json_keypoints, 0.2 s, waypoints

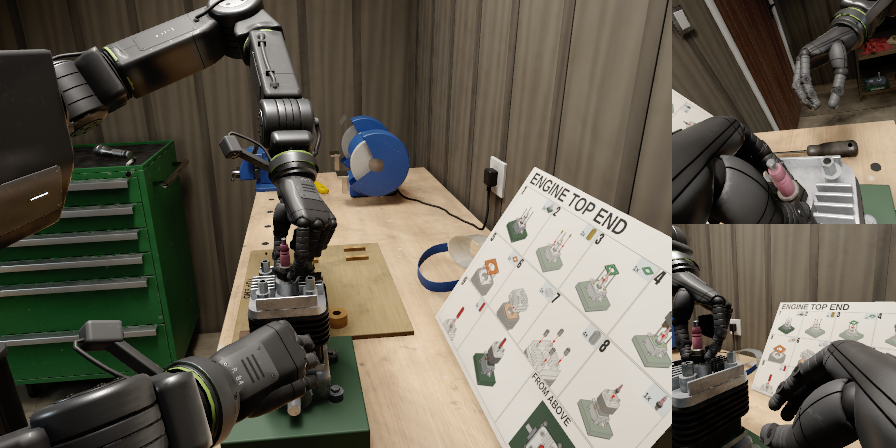R 481 -98 176, -18 76 -63, 79 49 36, 11, tips 13 27 105, 18 51 105, 3 51 105, -10 52 102, -23 53 92. L 460 43 199, -22 -26 -94, -73 69 -2, 8, tips 14 -25 105, 13 -53 105, 6 -37 53, -8 -34 48, -18 -34 44. Base. Camera 625 -479 462, -18 92 -35, 98 18 -4
{"right": {"points": [502.4, -189.2, 250.6, 468.6, -105.7, 169.9, 493.1, -90.6, 181.1], "thumb": [12.7, 27.4, 104.5], "index": [17.6, 50.9, 105.4], "middle": [3.4, 50.8, 105.2], "ring": [-10.4, 51.5, 102.4], "little": [-23.2, 53.1, 91.6]}, "left": {"points": [485.7, 74.7, 312.2, 449.5, 53.0, 199.0, 469.7, 33.9, 199.7], "thumb": [14.1, -24.7, 104.8], "index": [13.3, -53.2, 104.8], "middle": [5.9, -37.1, 53.3], "ring": [-8.2, -34.2, 48.1], "little": [-18.0, -33.5, 44.0]}, "base": [0.0, 0.0, 0.000]}

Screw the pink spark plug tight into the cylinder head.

{"right": {"points": [503.0, -189.6, 250.1, 469.1, -106.0, 169.5, 493.7, -91.0, 180.6], "index": [17.6, 51.5, 105.8], "middle": [3.4, 50.9, 105.2], "ring": [-10.5, 51.4, 102.4], "little": [-23.1, 53.5, 91.6]}, "left": {"points": [498.0, 63.1, 312.4, 456.7, 53.5, 199.7, 464.7, 35.2, 200.0], "thumb": [14.2, -42.9, 98.7], "index": [15.5, -38.5, 99.4], "middle": [5.9, -37.3, 53.2], "ring": [-8.2, -34.5, 47.6], "little": [-17.7, -33.7, 43.9]}}
